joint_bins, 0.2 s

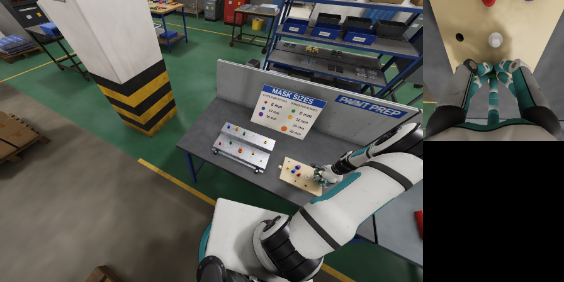R joints 41 48 99 0 33 24, 471 -357 35, 0 0 -100, 42 -91 0, 17, tips 0 -17 146, 16 -5 145, 10 13 146, -9 13 146, -15 -5 145. Torso joints 789. Base. Camera 14 202 866, 57 14 -81, 24 -97 0

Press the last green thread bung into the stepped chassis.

128 128 128 128 128 128 17 128 130 128 126 129 128 127 126 128 129 126 128 130 128 128 128 128 128 128
